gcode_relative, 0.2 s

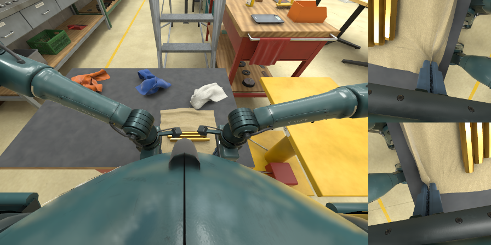R 299 -119 814, 0 12 -99, 100 0 -1, 2. L 295 91 814, 1 -10 -100, -100 0 -1, 2. Base. Head 0 54. Camera 101 0 1299, 58 0 -81, 0 -100 0

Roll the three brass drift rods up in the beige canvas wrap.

T1 G91 G1 X1.5 Y0.2 Z0.0 A0.0 B0.0 C0.0 S0.1
T2 G91 G1 X0.7 Y0.2 Z0.0 A0.0 B0.0 C0.0 S3.6
